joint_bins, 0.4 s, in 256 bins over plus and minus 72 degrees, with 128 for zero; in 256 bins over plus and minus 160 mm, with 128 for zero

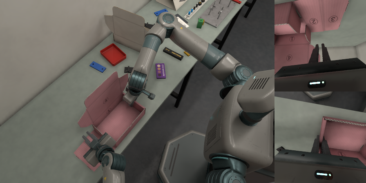R joints 103 24 -97 115 -88 86 -70, 536 -57 825, 13 -4 -99, 32 95 0, 9. L joints 107 60 -107 128 50 -46 68, 656 209 904, 72 -37 -59, 38 92 -11, 14. Torso joints 519. Base. Camera 345 427 1825, 16 -49 -86, -94 -33 1

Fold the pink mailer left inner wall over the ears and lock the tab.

127 130 129 130 127 126 129 11 130 127 135 101 193 112 74 19 128 128 128 128
